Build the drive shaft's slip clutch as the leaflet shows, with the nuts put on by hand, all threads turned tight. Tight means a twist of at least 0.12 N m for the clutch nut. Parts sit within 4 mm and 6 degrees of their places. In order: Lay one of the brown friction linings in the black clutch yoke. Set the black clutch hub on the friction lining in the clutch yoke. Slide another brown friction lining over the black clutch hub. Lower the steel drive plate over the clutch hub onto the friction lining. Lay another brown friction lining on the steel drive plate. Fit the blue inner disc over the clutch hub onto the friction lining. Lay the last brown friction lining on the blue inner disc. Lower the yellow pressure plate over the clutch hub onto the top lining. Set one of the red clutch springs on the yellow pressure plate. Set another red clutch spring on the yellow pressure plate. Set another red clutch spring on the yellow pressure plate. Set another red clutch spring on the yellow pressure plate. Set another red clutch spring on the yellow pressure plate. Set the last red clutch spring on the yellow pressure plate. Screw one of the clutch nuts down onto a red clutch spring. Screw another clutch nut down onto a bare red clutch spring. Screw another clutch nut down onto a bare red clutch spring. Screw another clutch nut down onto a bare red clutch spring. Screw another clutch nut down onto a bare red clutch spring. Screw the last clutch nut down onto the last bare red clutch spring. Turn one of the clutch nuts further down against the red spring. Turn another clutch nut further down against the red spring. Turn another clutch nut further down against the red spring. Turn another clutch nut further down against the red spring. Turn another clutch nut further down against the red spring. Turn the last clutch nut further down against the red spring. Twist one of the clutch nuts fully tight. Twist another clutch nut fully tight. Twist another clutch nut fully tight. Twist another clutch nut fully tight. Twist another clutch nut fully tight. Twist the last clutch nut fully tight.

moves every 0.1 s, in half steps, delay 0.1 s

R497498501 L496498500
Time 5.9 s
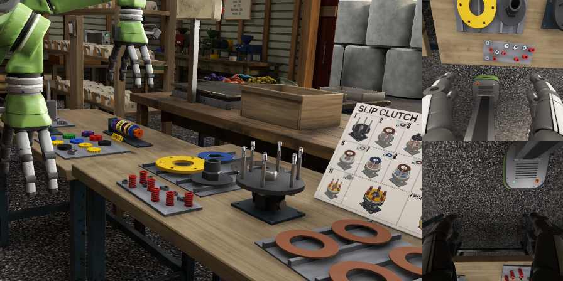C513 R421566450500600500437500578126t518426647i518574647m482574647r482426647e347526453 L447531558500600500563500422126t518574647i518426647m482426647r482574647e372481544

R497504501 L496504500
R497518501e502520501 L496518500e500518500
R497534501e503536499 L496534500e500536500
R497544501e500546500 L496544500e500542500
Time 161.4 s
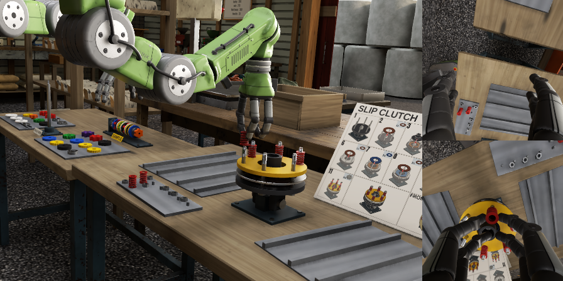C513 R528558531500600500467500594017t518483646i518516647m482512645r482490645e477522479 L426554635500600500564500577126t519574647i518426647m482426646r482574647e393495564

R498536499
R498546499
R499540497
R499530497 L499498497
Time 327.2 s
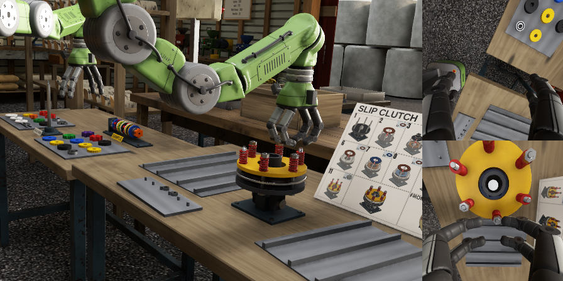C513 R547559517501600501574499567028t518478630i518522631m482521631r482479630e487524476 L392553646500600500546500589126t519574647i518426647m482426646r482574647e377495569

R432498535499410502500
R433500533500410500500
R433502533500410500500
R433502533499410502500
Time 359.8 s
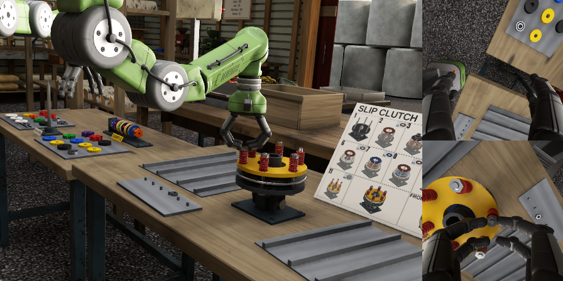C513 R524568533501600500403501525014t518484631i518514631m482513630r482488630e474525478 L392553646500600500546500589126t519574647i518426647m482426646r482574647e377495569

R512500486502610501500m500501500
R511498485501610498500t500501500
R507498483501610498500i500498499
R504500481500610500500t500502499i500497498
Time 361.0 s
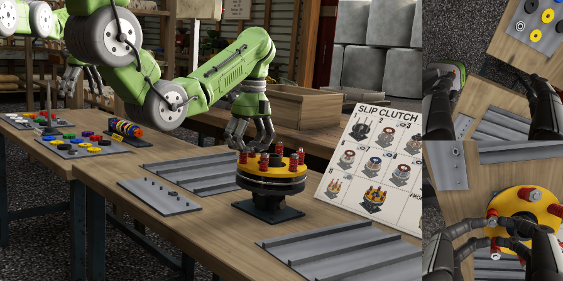C513 R525568525500600499591500541014t518485631i518515631m482512629r482489629e473534474 L392553646500600500546500589126t519574647i518426647m482426646r482574647e377495569

R499498495500510500500
hold
Rm500501500
Rt500500499i500499499
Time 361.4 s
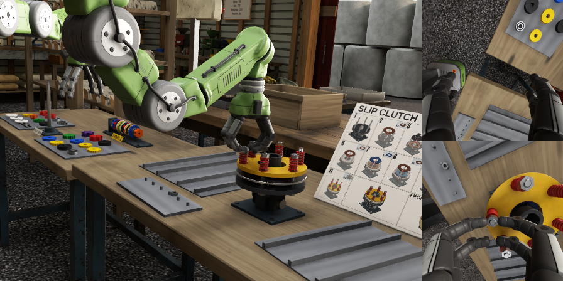C513 R525568525500600500595500532014t518485631i518516631m482513630r482487630e473533474 L392553646500600500546500589126t519574647i518426647m482426646r482574647e377495569

R499498497500498500500t500500499i500500501m500499500
R499498497500496500500t500499500i500501500m500501500r500499500
R499498497500494500500t500498500i500502500m500502500r500498500
R503494499500478500500t500497500i500502499m500503500r500497500
R506490501500450500500t500497500i500503500m500503500r500497500
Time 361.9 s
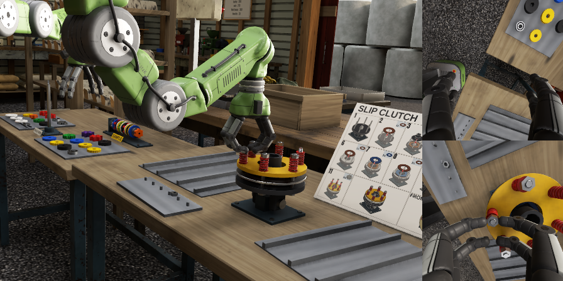C513 R525568525500600499593500536018t518484631i518517631m482514630r482486630e474533474 L392553646500600500546500589126t519574647i518426647m482426646r482574647e377495569

R505474503500444500500t500495500i500505500m500507500r500493500
R499452502500464500500i500504500
R486450504500464500500i500502500r500495501
R469470510500438500500
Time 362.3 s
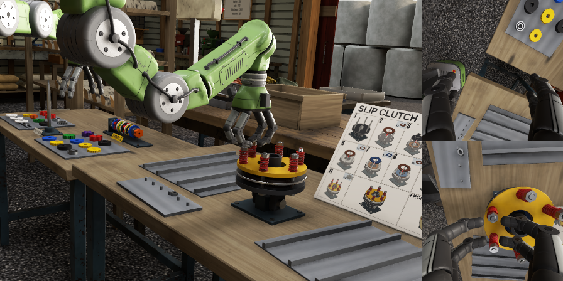C513 R525561526501600499576500565027t518479631i518522631m482520630r482480630e474525474 L392553646500600500546500589126t519574647i518426647m482426646r482574647e377495569

R459488516500418500500
R457498519499412502500
R459502520499412502500
R460502518500412500500
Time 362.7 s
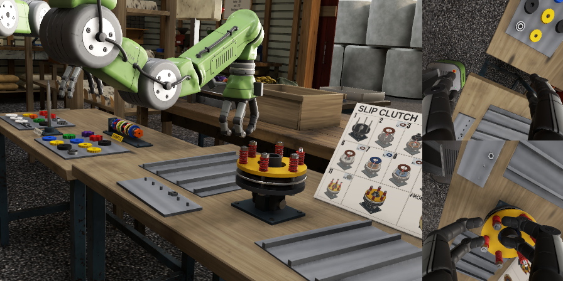C513 R516559530500600499526501597028t518478631i518522631m482521630r482479631e469523474 L392553646500600500546500589126t519574647i518426647m482426646r482574647e377495569

R458504517502412501500
R456504516501412503500
R456508516499412502500
R458516517500414500500
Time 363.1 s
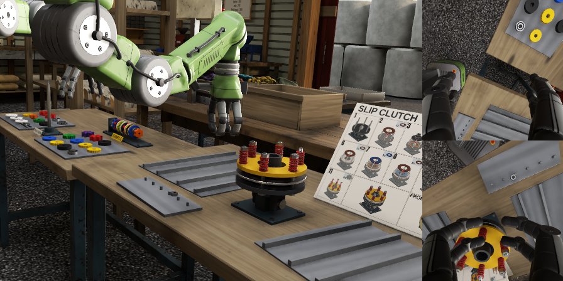C513 R507560534500600500461500592028t518478631i518522631m482521630r482479631e465521473 L392553646500600500546500589126t519574647i518426647m482426646r482574647e377495569

R458528517500412500500
R458538517500412500500
R458546517500412500500
R458554517502412501500
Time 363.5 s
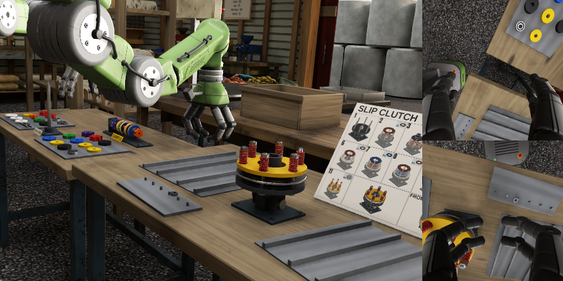C513 R498567538501600499412501548028t518478631i518522631m482521630r482479631e461524473 L392553646500600500546500589126t519574647i518426647m482426646r482574647e377495569

R458556517501412503500
R458558517500412500500
R458558517500412500500
R456560516502414501500
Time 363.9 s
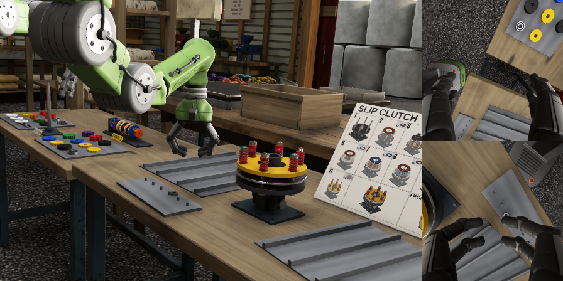C513 R489580543501600499401500483028t518478631i518522631m482521630r482479631e458527472 L392553646500600500546500589126t519574647i518426647m482426646r482574647e377495569

R458558517502414501500
R458558517502412501500
R464554514502422501500
R474548508502444501500
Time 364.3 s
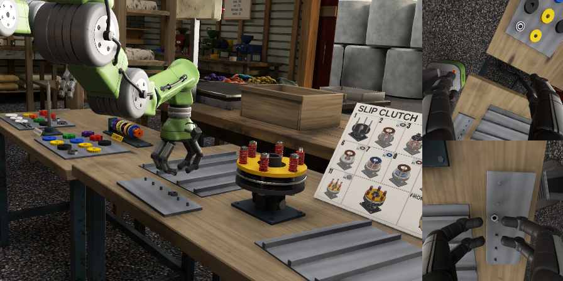C513 R479593547500600499432499427028t518478631i518522631m482521630r482479631e456529473 L392553646500600500546500589126t519574647i518426647m482426646r482574647e377495569

R484534504502466501500
R493514501
R499502497
hold
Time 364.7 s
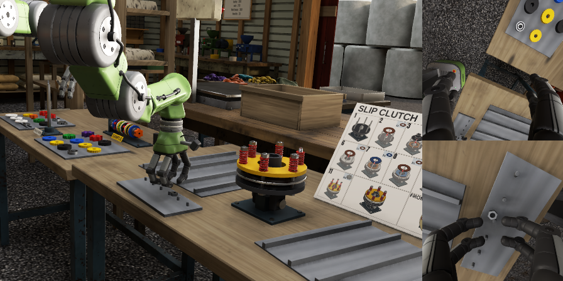C513 R476599548500600500450500414028t518478631i518522631m482521630r482479631e455530474 L392553646500600500546500589126t519574647i518426647m482426646r482574647e377495569

R502498497500500500500
hold
Re501454505
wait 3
R499516497
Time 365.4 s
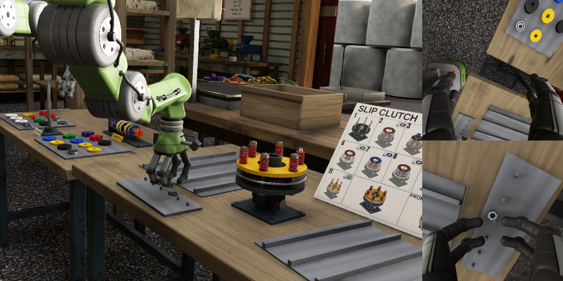C513 R476599548500600499450500414028t518478631i518522631m482521630r482479631e455530474 L392553646500600500546500589126t519574647i518426647m482426646r482574647e377495569

R498534499503502499500
R499536497503504499500
R499526497
R501514498
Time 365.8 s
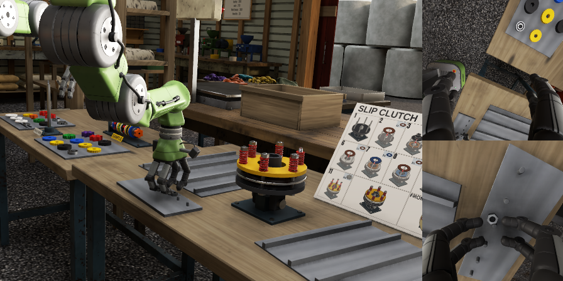C513 R476605548500600500448500415028t518478631i518522631m482521630r482479631e455532474 L392553646500600500546500589126t519574647i518426647m482426646r482574647e377495569

hold
hold
Rt501501500
Rt500504500i500497500m500498500r500503500
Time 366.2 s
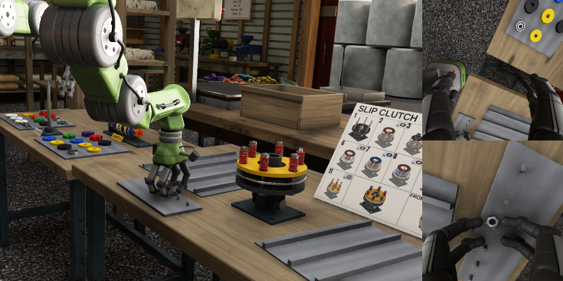C513 R476606548500600501448501415028t518478631i518522630m482521630r482479630e455532474 L392553646500600500546500589126t519574647i518426647m482426646r482574647e377495569

Rt500506500i500495500m500496500r500505500
hold
Ri500495500m500496500r500505500
Rt500502500i500495500m500496500r500504500
